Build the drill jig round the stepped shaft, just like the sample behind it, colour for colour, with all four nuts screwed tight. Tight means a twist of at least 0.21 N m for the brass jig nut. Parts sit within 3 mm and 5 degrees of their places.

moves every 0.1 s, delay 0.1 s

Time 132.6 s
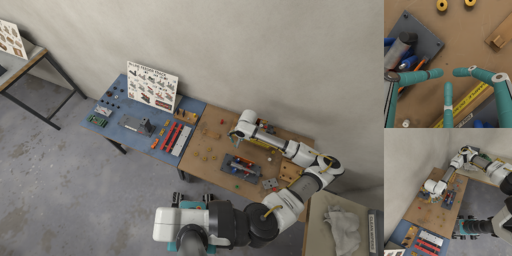C563 R574758355499600496522504597018t500484699i513508700m487508699e635669291

R497499506t500494501i505503500m494503501
R495498515
R491498532501500500500
R487499547
R484500561502500499500
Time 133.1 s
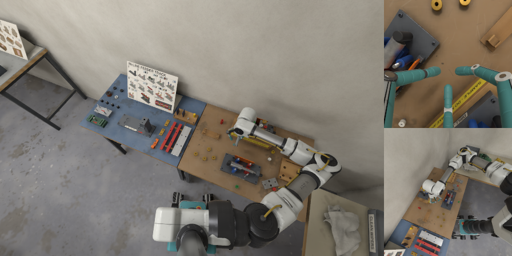C563 R572758362498600496522504597030t500479700i518511700m482511700e630671297

R482501569e460505546
R481508573502500499500e453506548
R481517573503500499500e447509547
R482528569
R484535562503500499500
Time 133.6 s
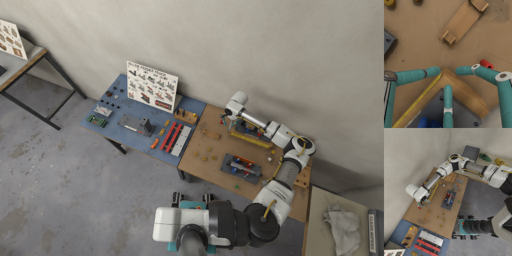C563 R565762392499600497522503597030t500479700i518511700m481511700e609674317

R488533547
R492525532
R496513516
hold
hold
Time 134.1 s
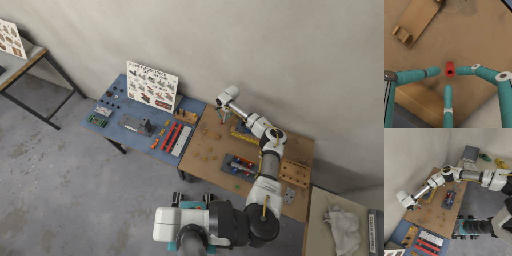C563 R562773409500600499522501597030t500479700i518511700m481511700e594679325

hold
R499502499
R498505499501500500500
R498511499
R498515499
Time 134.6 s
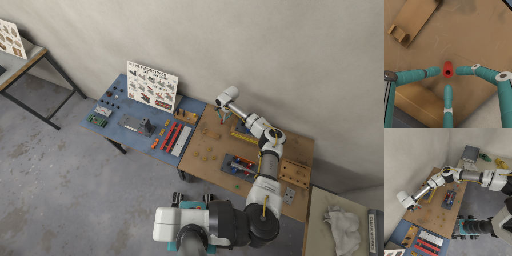C563 R562775409500600500522500597030t500479700i518511700m481511700e594680325

R499515499
R499511499
hold
hold
R499499499
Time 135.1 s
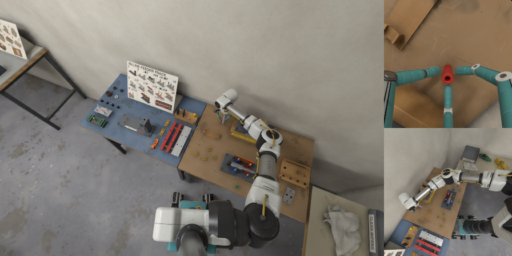C563 R562780409500600500522500597030t500479700i518511700m481511700e592683325

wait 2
Rt500506500i495497500m505497500
hold
Rt500506500i495497500m505497500
Rt500505500i495497500m505497500
Rt500505498i494496498m506496498
